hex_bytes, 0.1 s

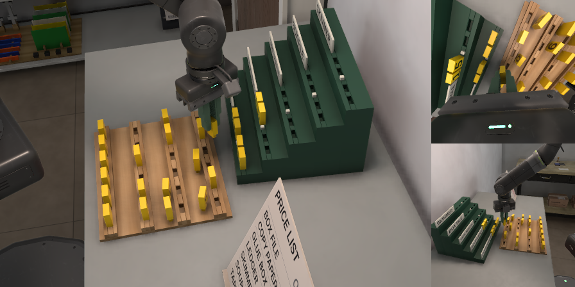R -60 797 833, 0 100 0, -80 0 -60, 11. Base. Camera 901, -5 72 69, 100 6 0

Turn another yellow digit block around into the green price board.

8487D27CA7FE8005A8FFF800800800
